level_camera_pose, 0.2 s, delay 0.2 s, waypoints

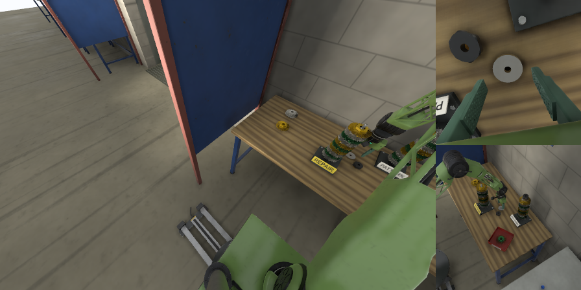R 854 749 501, 0 100 0, -70 0 72, 71. Base. Camera 801, 0 81 59, 100 0 0
R713687375500600500430500572071 B500500500

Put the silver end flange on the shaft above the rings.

R713697375501600500430500572071 B500501500
